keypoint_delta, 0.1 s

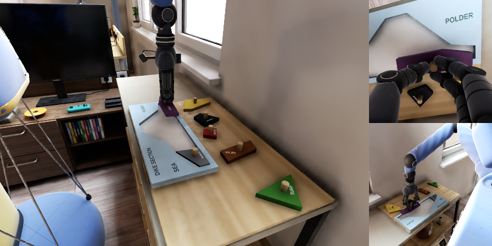R -59 287 679, 0 100 -1, -8 1 100, 3, tips 0 -13 177, 15 15 178, -15 10 177. Camera 388, 1 50 86, 100 -1 0

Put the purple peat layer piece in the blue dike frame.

R496521518499499507498499498t500503499i500496499m500499499
